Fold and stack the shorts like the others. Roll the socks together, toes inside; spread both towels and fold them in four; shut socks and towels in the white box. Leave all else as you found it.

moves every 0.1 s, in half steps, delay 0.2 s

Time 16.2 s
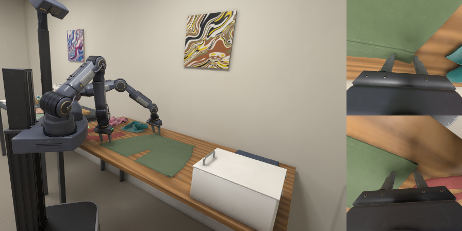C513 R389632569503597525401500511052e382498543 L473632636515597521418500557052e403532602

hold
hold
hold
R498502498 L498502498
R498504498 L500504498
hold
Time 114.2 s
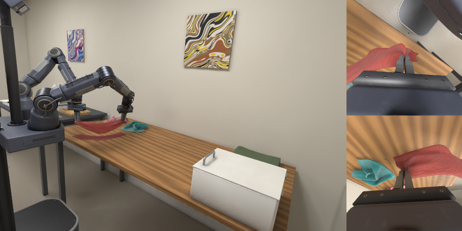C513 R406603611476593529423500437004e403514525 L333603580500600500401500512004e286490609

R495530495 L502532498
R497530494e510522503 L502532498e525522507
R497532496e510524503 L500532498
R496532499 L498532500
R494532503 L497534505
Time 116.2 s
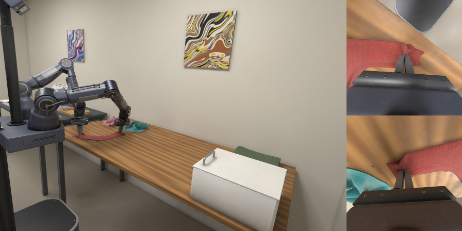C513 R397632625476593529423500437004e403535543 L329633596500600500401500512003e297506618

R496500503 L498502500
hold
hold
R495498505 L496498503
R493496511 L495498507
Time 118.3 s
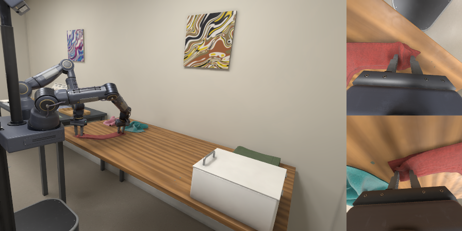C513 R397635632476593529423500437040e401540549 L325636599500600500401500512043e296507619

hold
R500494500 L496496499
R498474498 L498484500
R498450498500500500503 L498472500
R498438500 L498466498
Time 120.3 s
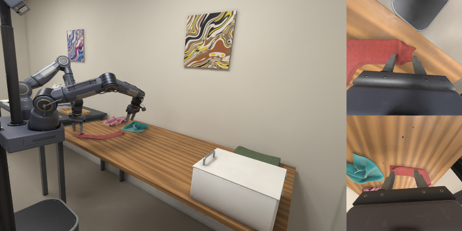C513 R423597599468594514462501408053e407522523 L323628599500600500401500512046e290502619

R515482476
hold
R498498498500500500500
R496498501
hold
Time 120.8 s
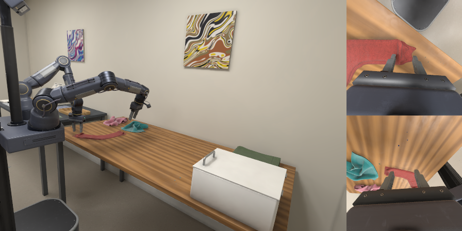C513 R429592592467594510472500404056e407520521 L323628599500600500401500512046e290502619

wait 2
L500512502500500500503
L502524502500500500504
L502530502
L502528502
L500522502
L498514502
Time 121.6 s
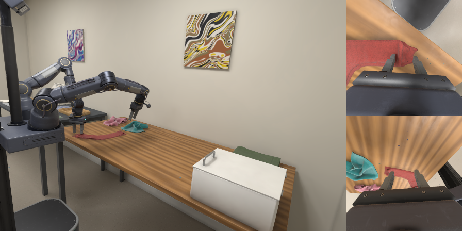C513 R429592592467594510472500404056e407520521 L324633600499600500401499512050e294506619

L496510501
L498510498e505510505
Le503510506
hold
hold
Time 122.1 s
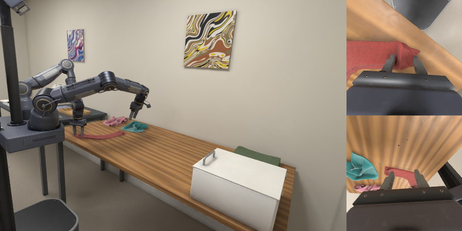C513 R429592592467594510472500404056e407520521 L324636600500600500401500512049e295507620

hold
L500506498500500500494
L502504498
L504504497
L504504499500500502500
L502504498500500502495
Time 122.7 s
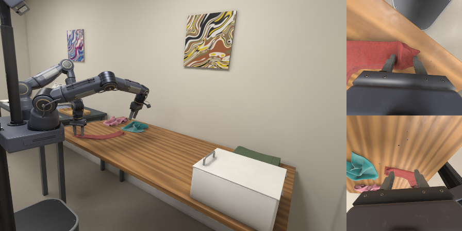C513 R429592592467594510472500404056e407520521 L325636600501600500401501512046e296508620

L502504498500500502495
L502504498500500502495
L502504498500500502495
L502504498500500502495
L502504498500500500495
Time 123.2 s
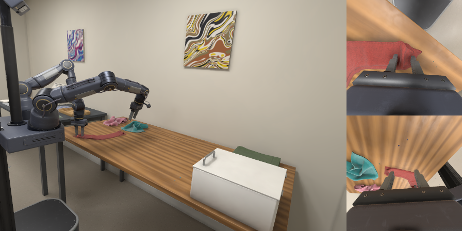C513 R429592592467594510472500404056e407520521 L327636600500600500401500512033e296508619

L502504498500500500495
L502504498500500502495
L502504498500500502495
L502504498498500500495
L502504498498500500495
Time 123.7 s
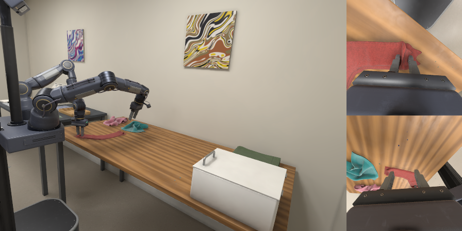C513 R429592592467594510472500404056e407520521 L328636600500600501401500512021e297508619

L502504498500500502495
L500504498500500502495
L498504498500500500496
L496504499500500500497
L494504499500500502497
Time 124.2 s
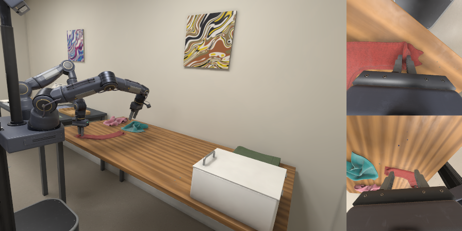C513 R429592592467594510472500404056e407520521 L329636599500600500401500512009e297509620

hold
L494504501500500500497
hold
hold
hold
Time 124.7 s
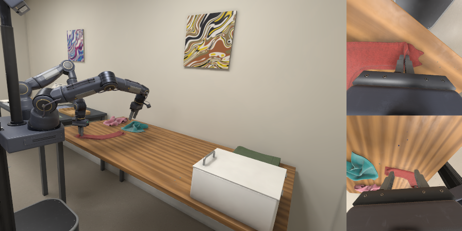C513 R429592592467594510472500404056e407520521 L329636599501600500401501512003e297509619

L498498500502500514500
L500490500504500526505
L502484498502500530500
L502482498502500530500
L504486497504500532500
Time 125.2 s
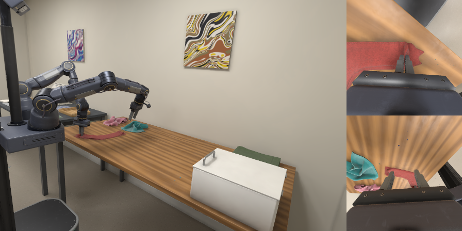C513 R429592592467594510472500404056e407520521 L330635599487599502402487512003e299511619

L506492497505500536500
L508494499503500538500
L508494499503500536500e544550484
L506494499505500536500
L506494497505500536500
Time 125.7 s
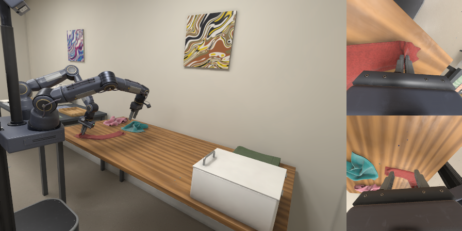C513 R429592592467594510472500404056e407520521 L332632599457590505411457511004e309520615

L506496497505500534500
L506498497504500532500
L506500499504500532500
L508500501504500530500
L508500499502500530500
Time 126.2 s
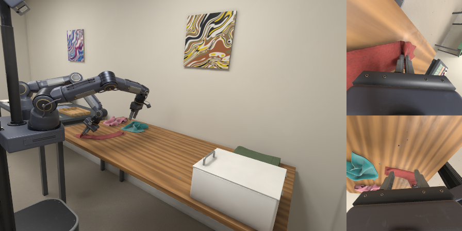C513 R429592592467594510472500404056e407520521 L334632599432573508428431508004e320533607

L506500499502500528500
L502500500502500518500
hold
hold
L496498499500500500512
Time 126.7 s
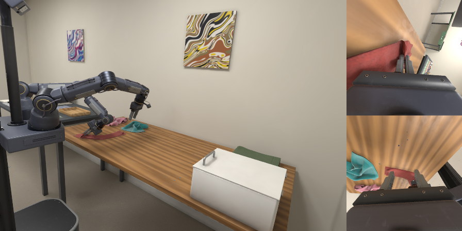C513 R429592592467594510472500404056e407520521 L336632599419558509442419507004e325545600

L496496499
hold
hold
hold
L498498500500500498500
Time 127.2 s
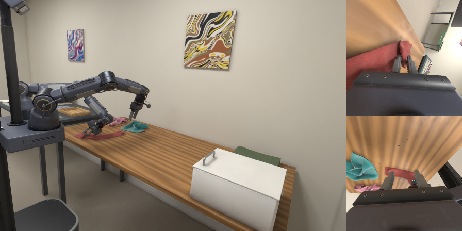C513 R429592592467594510472500404056e407520521 L336631599419558509442419507016e325544600

L506494499499500496500
L514490498499500494500
L518488498499500494500
L518486498499500494503
L518486498499500492500
L516486498499500492505
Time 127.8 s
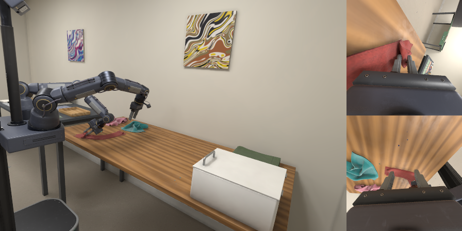C513 R429592592467594510472500404056e407520521 L339630598421561509439421507016e325543600

L506486497500500488500
L496484499499500482503
L490478501497500476500
L488476502496500474504e463438537
L488474500496500472500
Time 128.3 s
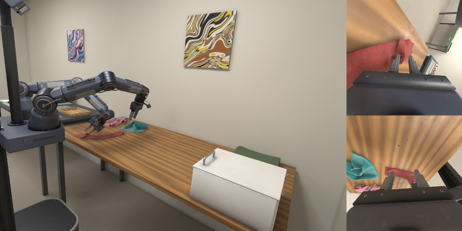C513 R429592592467594510472500404056e407520521 L341626598429570508431428508024e322533603

L488474502498500472500
L490476501498500474500
L490482501497500478500
L488490500497500480500
L484498500497500480504
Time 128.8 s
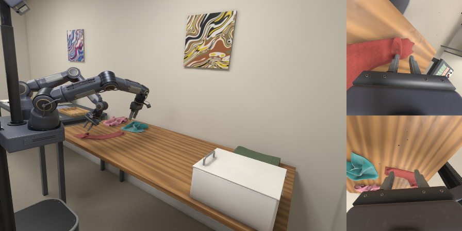C513 R429592592467594510472500404056e407520521 L339620598447585507416447510028e312517610

L478502501497500476500
L476504503496500472500
L472504504498498468500
L472504502497500466500
L472504502495500466500e441468524
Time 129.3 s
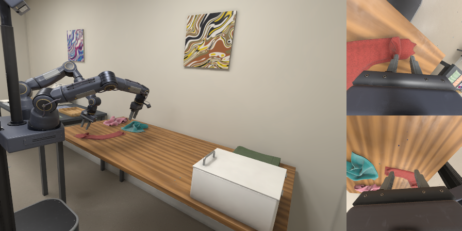C513 R429592592467594510472500404056e407520521 L335620599467594504406467511032e300508616

L472504502495500466500e443472522
L472502504496500468503e447472513
L474502502498500470500e456474506
L478502501498500474500e464478503
L482500501497500478500e474482500
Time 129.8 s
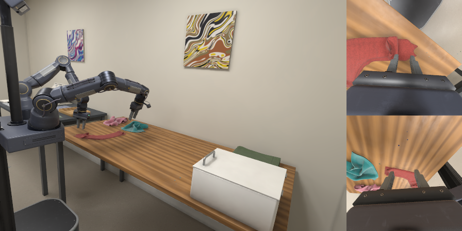C513 R429592592467594510472500404056e407520521 L328621600496600501401496512032e287499619

L488500500
L494498499499500496500
hold
hold
L496516501500500502500
